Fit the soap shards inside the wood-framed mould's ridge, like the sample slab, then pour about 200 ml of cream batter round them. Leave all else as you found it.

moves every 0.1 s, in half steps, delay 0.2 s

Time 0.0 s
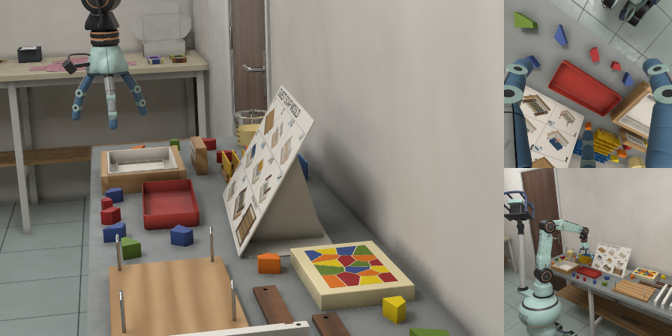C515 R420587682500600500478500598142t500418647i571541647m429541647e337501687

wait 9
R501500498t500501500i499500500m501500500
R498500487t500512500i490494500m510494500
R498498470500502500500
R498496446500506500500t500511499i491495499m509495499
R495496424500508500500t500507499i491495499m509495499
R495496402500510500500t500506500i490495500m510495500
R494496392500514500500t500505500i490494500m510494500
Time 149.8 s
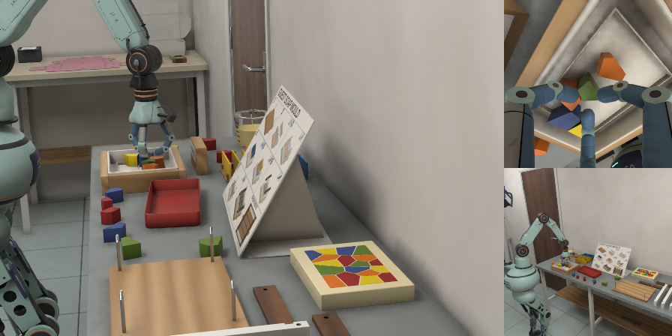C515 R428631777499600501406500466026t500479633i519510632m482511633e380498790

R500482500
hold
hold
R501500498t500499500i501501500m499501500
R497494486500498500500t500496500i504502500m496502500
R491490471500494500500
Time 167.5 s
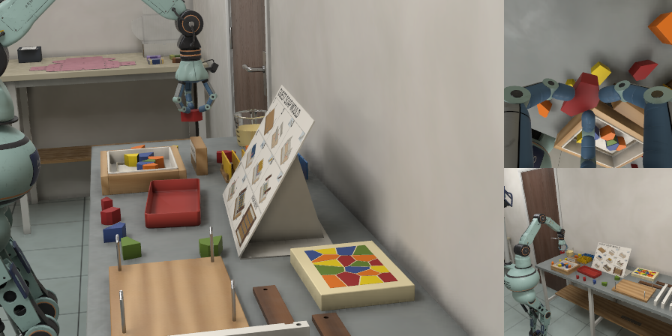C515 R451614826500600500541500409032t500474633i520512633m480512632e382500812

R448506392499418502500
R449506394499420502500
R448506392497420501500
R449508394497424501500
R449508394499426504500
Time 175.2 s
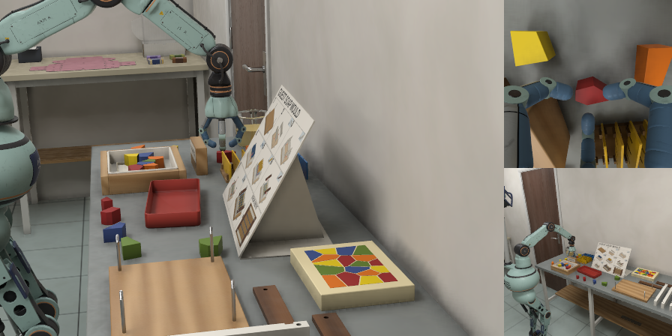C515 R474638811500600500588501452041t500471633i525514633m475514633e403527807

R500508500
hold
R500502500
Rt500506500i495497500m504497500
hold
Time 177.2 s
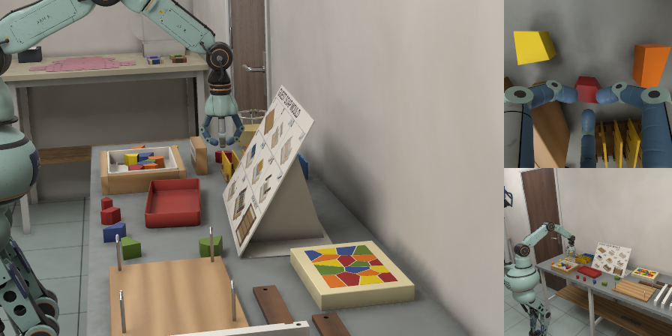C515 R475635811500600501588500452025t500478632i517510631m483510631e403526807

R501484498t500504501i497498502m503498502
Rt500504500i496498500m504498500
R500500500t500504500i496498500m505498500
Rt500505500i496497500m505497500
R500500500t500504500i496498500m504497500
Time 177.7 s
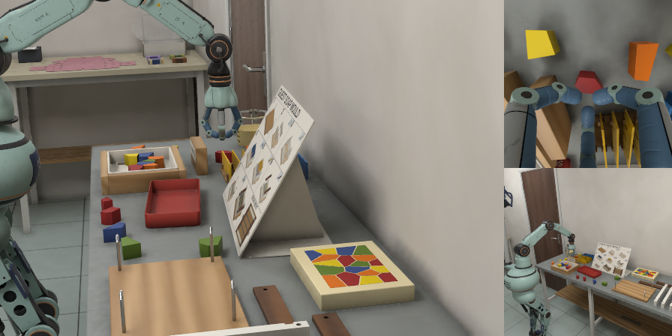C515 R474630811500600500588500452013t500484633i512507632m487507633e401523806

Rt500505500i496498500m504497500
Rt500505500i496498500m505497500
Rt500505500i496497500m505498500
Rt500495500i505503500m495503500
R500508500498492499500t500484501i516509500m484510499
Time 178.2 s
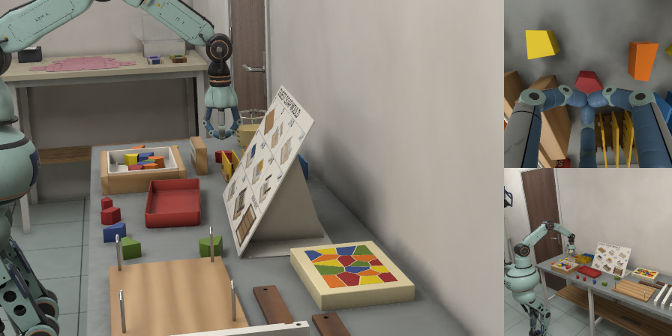C515 R474630811500600500588500452001t500491633i507504633m493504634e401523806

R499514502496484499500t500485499i516510499
R497518501494480500500t500486500i513508500m487508500
R497518501494480500500
R499512502496486499500t500496500
hold
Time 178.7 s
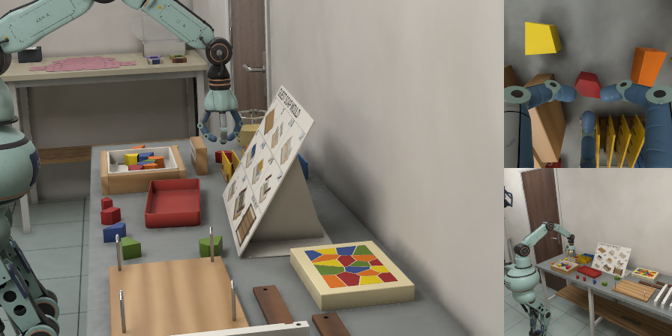C515 R474634811500600497594498465038t500473633i523514633m477514633e402524808

hold
R501500498500506500500
R501502498500514500500
R500504500500524500500
R500504500498532499500
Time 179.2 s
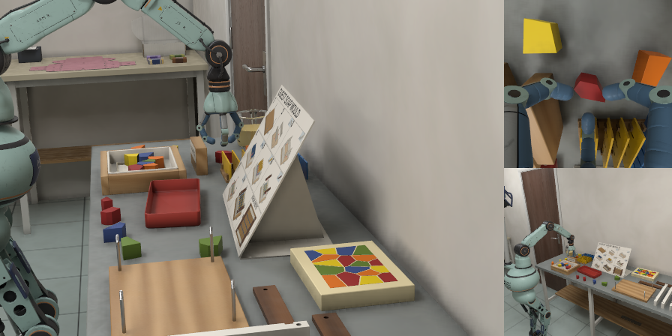C515 R474634811501600496593498463040t500472633i524514633m476514633e402525808

R500504500499536497500
R498504499501534498500
R498504499500526500500
R500504500500516500500
R500510500
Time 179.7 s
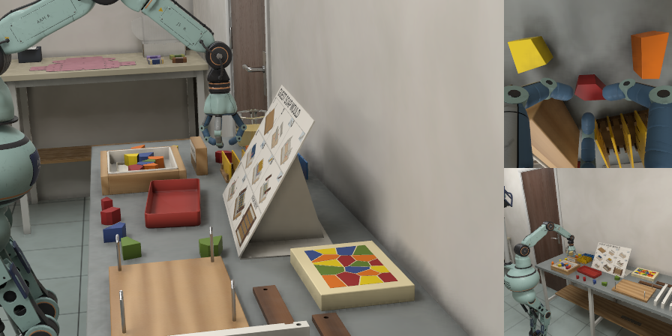C515 R474636811500600495578497437040t500472633i524514633m476514633e402525808

R500518500500502500500
R500520500
R500516500
R500510500
R500508500
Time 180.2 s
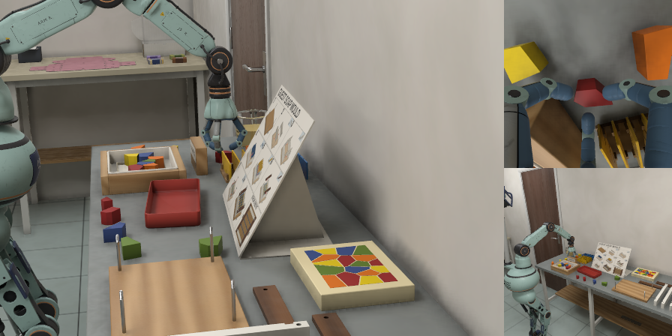C515 R474639811500600495575497434040t500472633i524514633m476514633e403528808

hold
hold
Rt500507500i496497500m505497500
hold
Ri496497500
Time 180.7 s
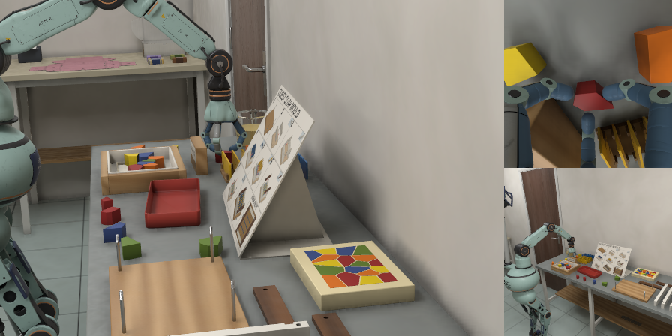C515 R474640811500600495576497435039t500473633i524514633m476514633e404528808

Rt500503500i495497500m505497500
Rt500498499i499500499m501499499
Rt500500498i496498497m504498497
Rt500501498i495497496m505497496
hold
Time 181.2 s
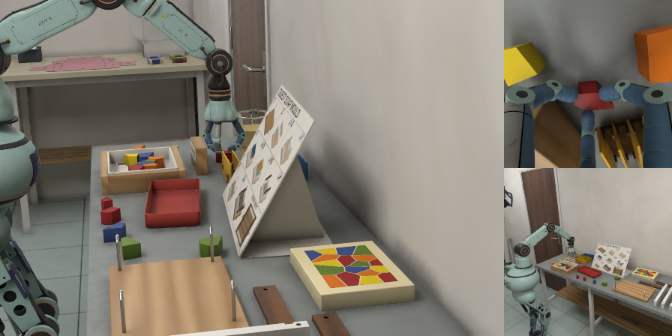C515 R474640811500600495576497435030t500477632i520511633m481511633e404528808

Rt500504499i495497498m505497498
R500498500
R500492500
R500486500m506498497
R500480500
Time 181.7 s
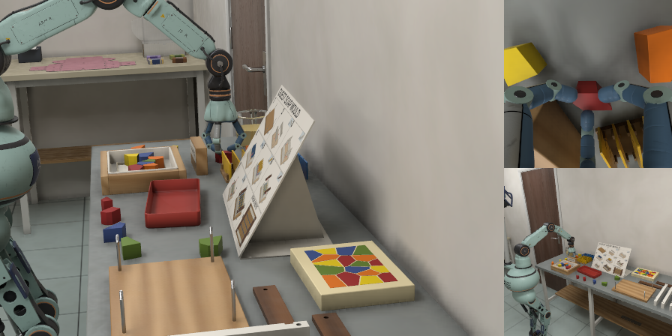C515 R474640811500600496576497435029t500477632i519511632m480511633e404528808

R500472500
R500466500
R500466500
R501472498
R501484498
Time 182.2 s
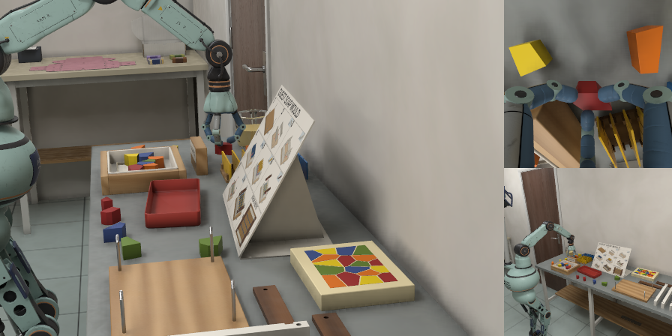C515 R474633811500600496576497435029t500478632i520511633m480511633e402525808

hold
hold
hold
R498484499500504500500
R496468499500508500500
R488456493500514500500
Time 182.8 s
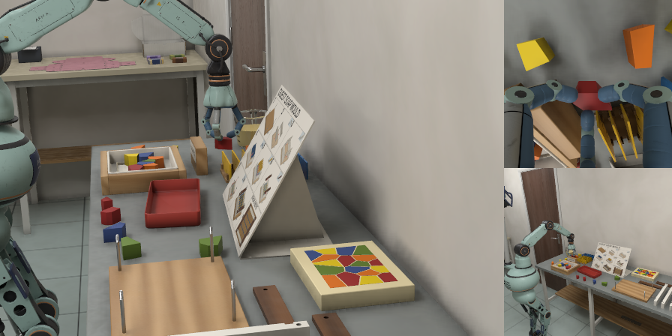C515 R474630811500600495575497434029t500478632i520511633m480511633e400522808

R479452488500520500500
R468456482501522498500
R455462477500526500500
R442474471500532500500
R433482463500538500500
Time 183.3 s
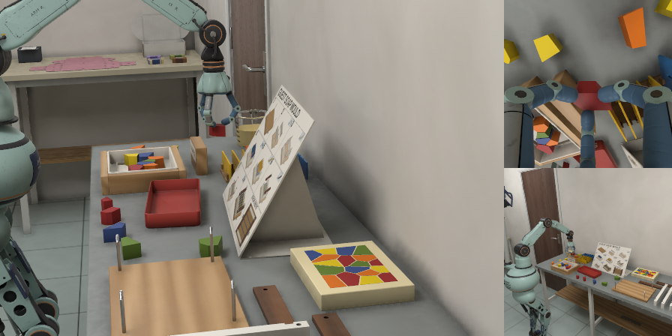C515 R468618807501600496563496423029t500478632i520511633m480511633e393511806

R424490458500546500500
R416498455500552500500
R406506449500558500500
R397510444500562500500
R400514447499556502500
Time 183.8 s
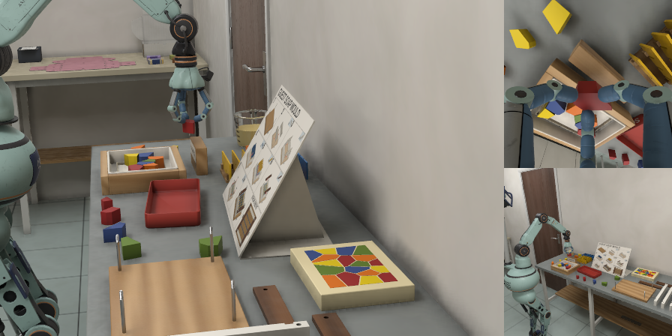C515 R450615798500600496531496405029t500478632i520511633m480511633e382500802

R413518454499546502500
R433528463499536502500
R447536470499528502500
R466536481499518502500
R484532492500510500500
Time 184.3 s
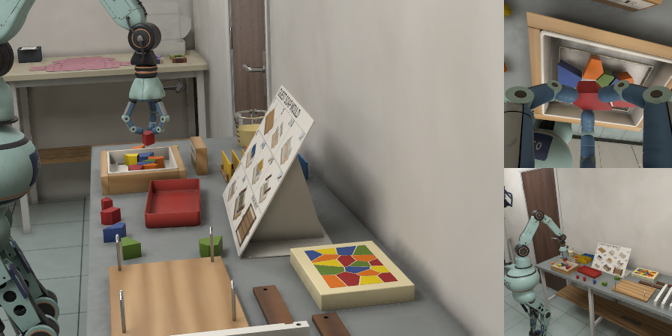C515 R424622784498600497481497402029t500478632i520511633m480511633e373492795

R494520498
hold
R500500500498500499500
hold
hold
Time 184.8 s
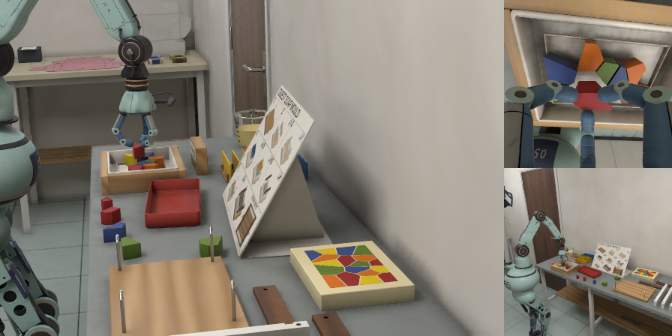C515 R421627782498600497474497403029t500478632i520511633m480511633e375493794

R500504500500502500500
R498508499
R498512499498502499500
R500514500
R502516501500500500500t500503498i495499498m507497496
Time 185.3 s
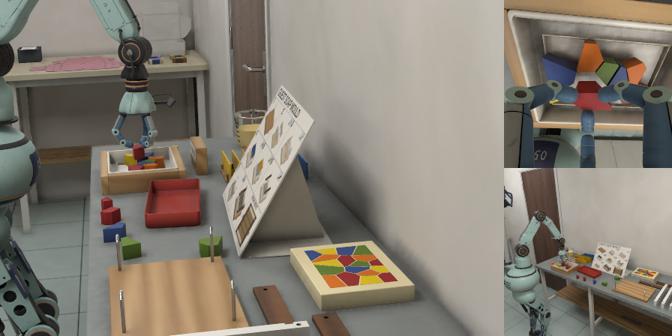C515 R420628782498600496473496404029t500478632i520511633m480511633e376494794

R504518501
R506516502
R508514503
R506512502
R504508501
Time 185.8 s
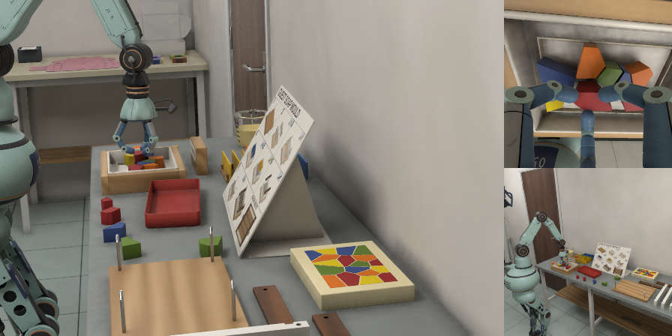C515 R421633782498600496473496404029t500478632i520512633m481511633e378496794

R502506501
R500506500t500502499i495496497
R498506499t500502500m502499500
R498504499i498498499
Rt500499501i501500501m498501502
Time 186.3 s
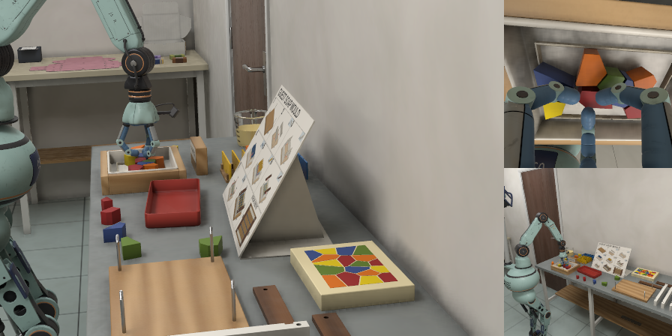C515 R422635782498600496473496404018t500481630i514509630m487508629e381498794

Rt500496501i505503502m494503502
Rt500493502i508505503m491505503
hold
hold
hold
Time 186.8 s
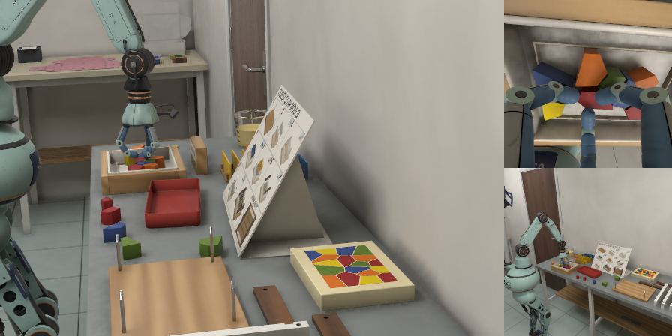C515 R422635782498600496473496404028t500477632i518511632m482511632e381498794

hold
hold
R500496500
R500488500
R500476500
R500470500
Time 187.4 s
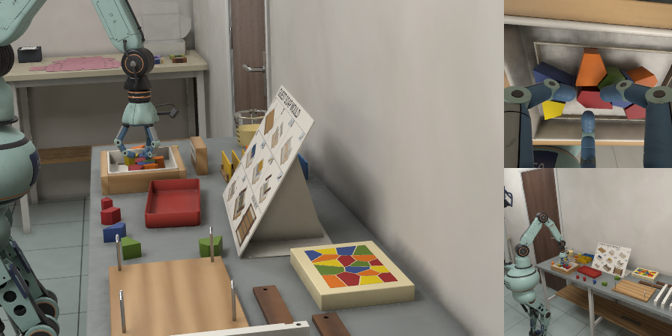C515 R422634782498600496473496404034t500475633i521513633m479512633e380498794

R500468500
R500468500
R500480500
R500494500
hold
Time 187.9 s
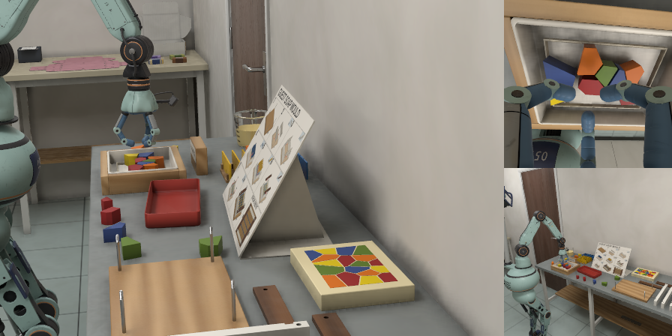C515 R422627782498600496473496404034t500475633i521513633m479512633e375493795

hold
R500496500501508498500t500495500i505503500m495503500
R501490498502520494500t500491504i511506506m489506506
R499486496506536489500t500490506
R498484493509550486500t500493505
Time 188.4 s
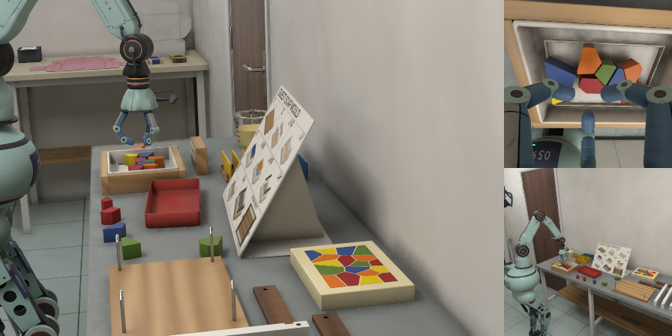C515 R422625782500600497466497406042t500471634i525515634m475515634e373493794

R500482489512560485500
R500482487514570484500t500497501
R499486485519574483500t500499500
R500490483523574485500t500500499
R500492481524572485500
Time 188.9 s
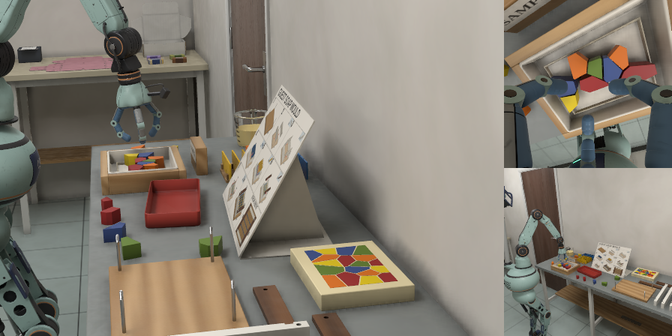C515 R422621779515599506420516442058t500463639i532519639m468518639e366488792

R500492481526572486500
R500494483529570489500t500500501
R500496483533570491500
R502498482535570491500
R502500482539568493500
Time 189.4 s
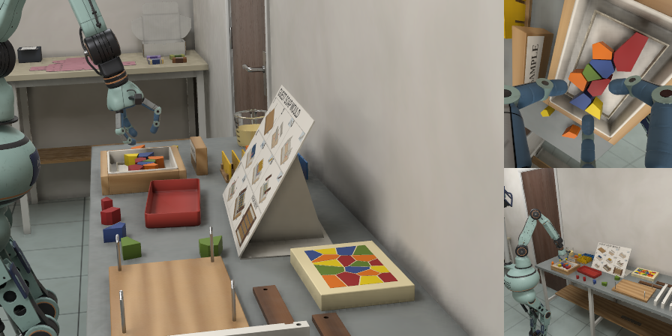C515 R423619775534593515406532511057t500463639i532519639m468518639e363487787

R502502482540566495500
R501504479542564496500
R502508482539556497500
R501512485533546497500
R501514492526534499500
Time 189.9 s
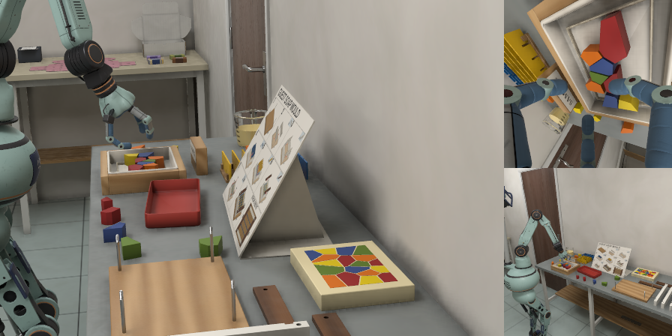C515 R424619770549584523431521569057t500463639i532519639m468518639e363489781

R499510497517520500500
R500506500509510499500
hold
hold
hold
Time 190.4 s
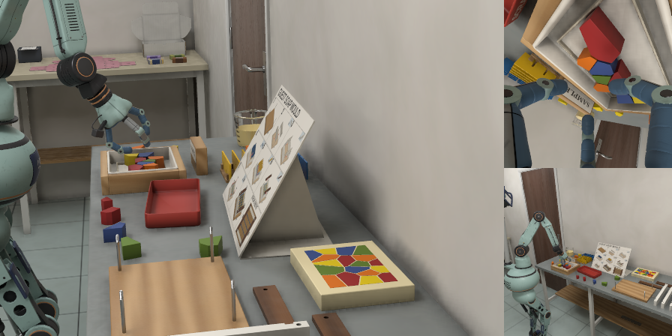C515 R424622769555579526449508585057t500463639i532519639m468518639e366492775

R501510503
R503520503497498501500
R501526503
R499528502
R500526500
R500524500
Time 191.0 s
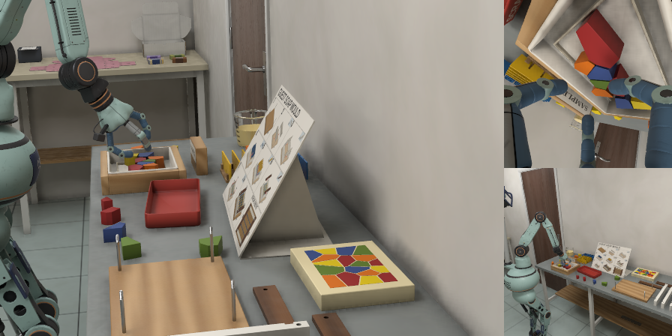C515 R425626769554580525448509585057t500463639i532519639m468518639e370495773

R500520500
R500514500
R499506502
R501502504
R502502507
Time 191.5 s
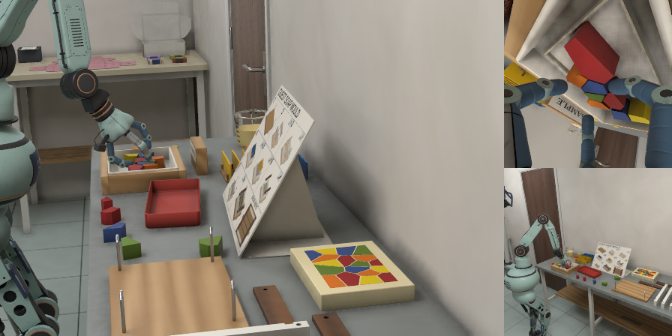C515 R425631769554580525448509585057t500463639i532519639m468518639e374499771

R501502509
R500500511
R500500513
R500500513
R500500513
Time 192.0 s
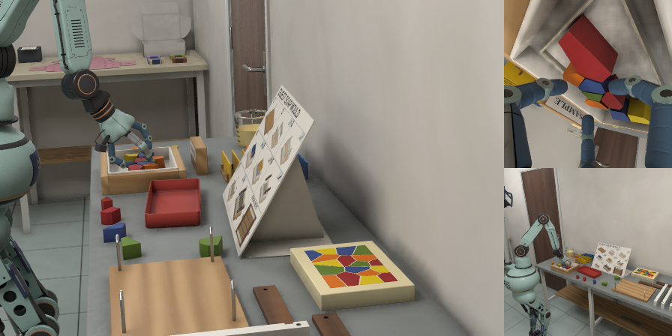C515 R425632771554580525448509585057t500463639i532519639m468518639e374499772

R499500515
R499500515
R498500512
R498500510
R502500507
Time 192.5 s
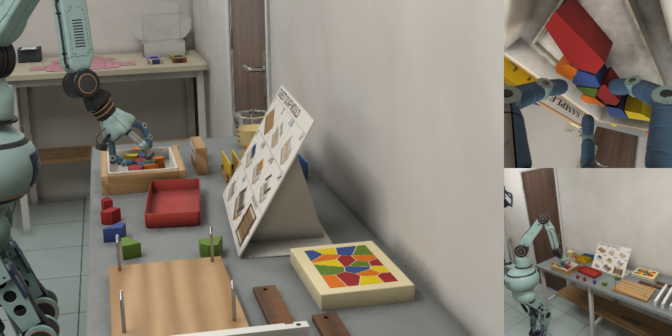C515 R425632775554580525448509585057t500463639i532519639m468518639e375498774

R501500504
hold
R500498500
R501496498
R501492496
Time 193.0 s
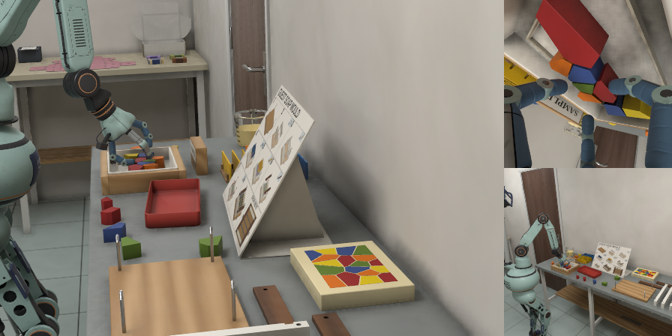C515 R425632776554580525448509585058t500463639i532519639m468518639e375498775

R501482498
R501470498
R500462500
R500462500
R500468500
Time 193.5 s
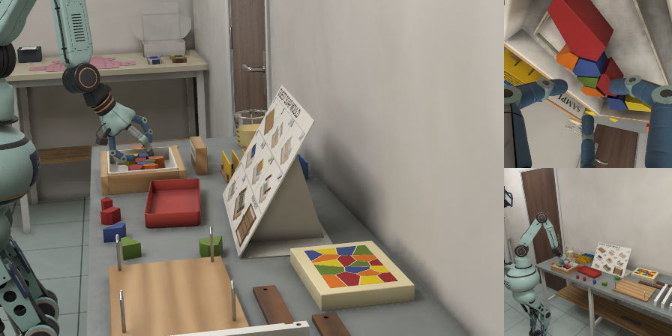C515 R425627776555580525448509585058t500463639i532519639m468518639e370494778

R500478500
R500488500
hold
hold
R503510491499500504500
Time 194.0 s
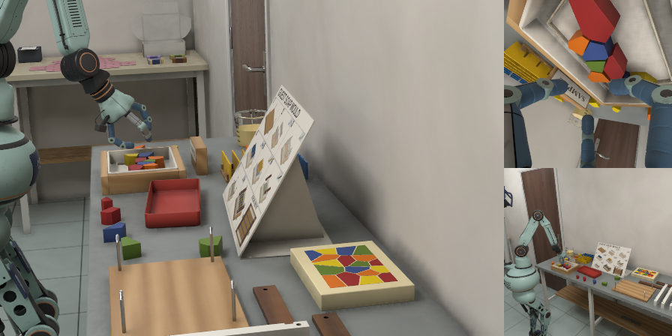C515 R425620776554580525448509585058t500463639i532519639m468518639e366490780

R507518481498500506500
R507522475497500508500
R506524477495500507500
R504528482496500505500
R502530490
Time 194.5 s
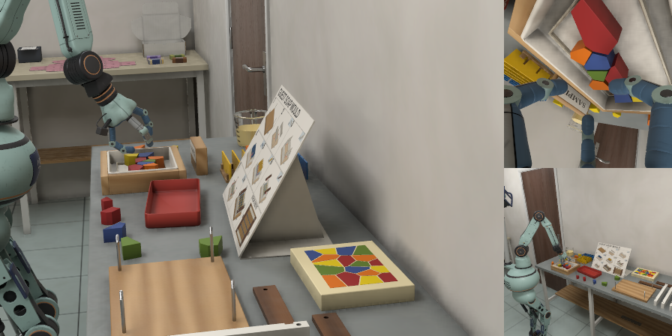C515 R426623772551582524447508585058t500463639i532519639m468518639e368492778

R501528496
R501524498
R500518500
R500514500
R499506502
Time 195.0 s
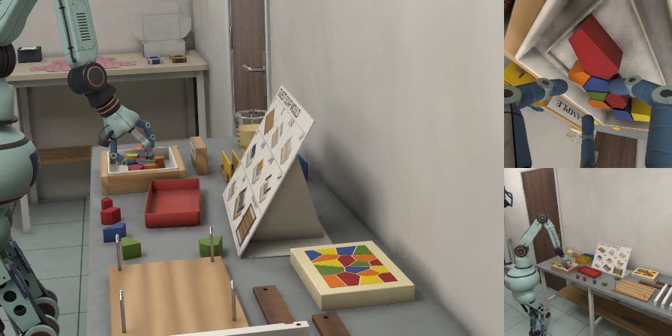C515 R426632770549584523447508585058t500463639i532519639m468518639e374498774

R501504504
R502502507
R504500508
R503500510
R500500511
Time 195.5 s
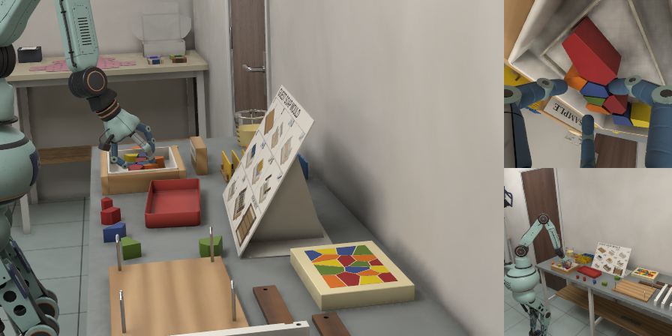C515 R427633771549584523447508585058t500463639i532518639m468518639e375499774

R498500512
R498500512
R498500512
R500500513
R500500513
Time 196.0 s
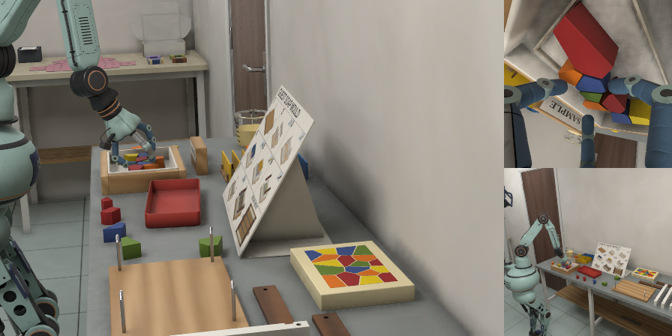C515 R427633773549584523447508585057t500463639i533517638m468518639e376498776

R500500513
R502500511i497507501
R503500510i496510501
Ri495511501
R499500508i494513501
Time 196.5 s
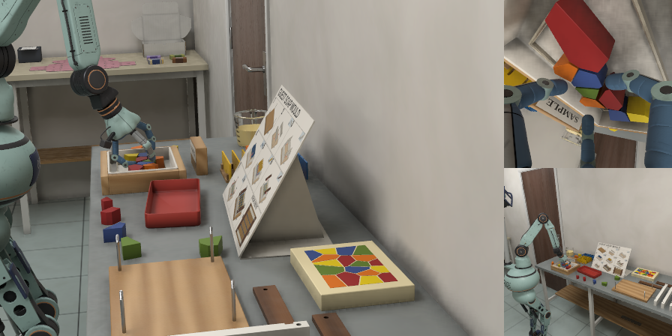C515 R426633775549584522447509584058t500463639i536511638m468518639e376498777

R497498508i493513501
R497494508i493514501
R500486506i493514501
R501476504i494511501
R501468504i493511500
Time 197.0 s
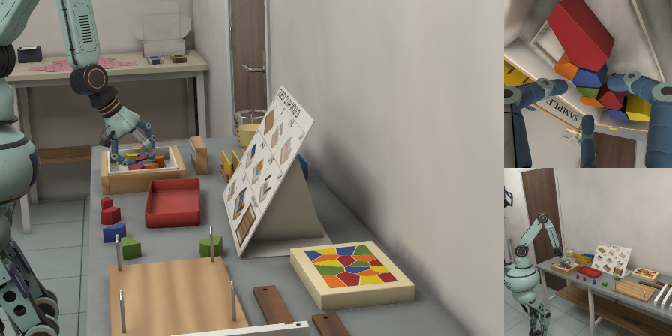C515 R426632776549584522447509584058t500463639i535514638m468518639e375497778

R501466503i494509500
R502468501
R503474499i502495500
R500484500i504493500
Ri504492500
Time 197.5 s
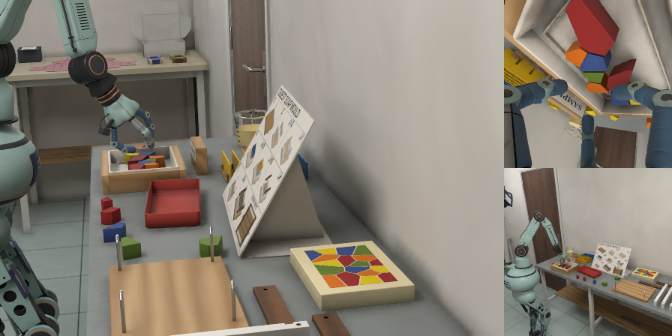C515 R426623776549584523447508584059t500464639i528527639m468518639e367491781

hold
hold
R500492500502498501500t500488508i511505508m489506508
R500484500t500478507i517509507m483510507
R499482502502498501500i518510506m482510506
